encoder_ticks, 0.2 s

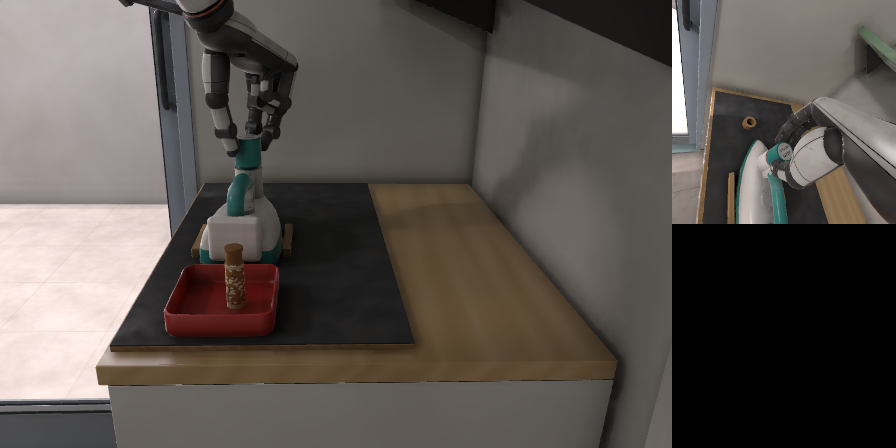R joints 8 18 104 13 25 -32, 706 -39 958, 1 1 -100, 100 5 1, 31, tips 22 42 176, 34 92 178, 8 95 177, -14 61 80, -31 59 72. Torso joints 493. Base. Camera 84 -648 1157, 76 54 -36, 58 -81 1
2136,2256,3235,2194,2330,1682,31,22,42,176,34,92,178,8,95,177,-14,61,80,-31,59,72,493,0,0,2048

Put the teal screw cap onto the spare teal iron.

2110,2249,3245,1991,2314,1971,16,25,69,167,31,78,173,8,80,172,-15,61,80,-30,59,73,492,0,0,2048
